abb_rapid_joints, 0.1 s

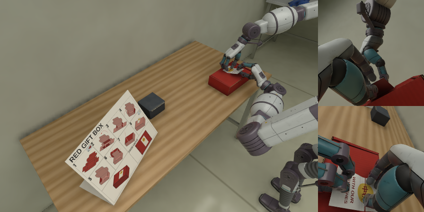R joints 98 37 -98 94 89 -40 -17, 710 -14 874, 0 -1 -100, 34 94 -1, 21, tips 22 37 153, 30 78 154, 6 79 153. L joints 52 31 -83 111 -69 -80 98, 628 -21 889, 91 -1 -40, -40 1 -91, 9, tips 21 -44 151, 29 -72 154, 6 -74 153. Torso joints 499. Base. Camera 144 1055 1697, 54 -43 -72, -65 -76 -4
T_ROB_R: MoveAbsJ [97.6,37.5,-97.5,94.1,89.0,-40.1,-17.1], vmax, fine, tool0;
T_ROB_R: g_MoveTo 21.4;
T_ROB_R: Set_thumb [21.6,36.8,152.8];
T_ROB_R: Set_index [29.9,78.2,153.5];
T_ROB_R: Set_middle [6.2,79.0,153.4];
T_ROB_L: MoveAbsJ [51.8,31.2,-83.3,110.7,-69.4,-80.1,97.9], vmax, fine, tool0;
T_ROB_L: g_MoveTo 8.9;
T_ROB_L: Set_thumb [21.4,-43.8,151.5];
T_ROB_L: Set_index [28.8,-71.9,153.6];
T_ROB_L: Set_middle [5.6,-74.2,153.4];
Set_torso [499.0];
Set_base [0.0,0.0,0.0];

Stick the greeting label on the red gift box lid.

T_ROB_R: MoveAbsJ [96.8,37.4,-97.6,93.7,88.9,-39.3,-17.7], vmax, fine, tool0;
T_ROB_R: g_MoveTo 21.8;
T_ROB_R: Set_thumb [21.6,37.8,152.8];
T_ROB_R: Set_index [29.9,79.9,154.2];
T_ROB_R: Set_middle [6.2,80.3,154.4];
T_ROB_L: MoveAbsJ [51.5,31.4,-83.3,111.5,-69.7,-80.4,97.4], vmax, fine, tool0;
T_ROB_L: g_MoveTo 6.6;
T_ROB_L: Set_thumb [21.5,-46.1,150.5];
T_ROB_L: Set_index [28.8,-71.4,153.5];
T_ROB_L: Set_middle [5.6,-74.8,153.6];
Set_base [0.1,0.1,0.0];
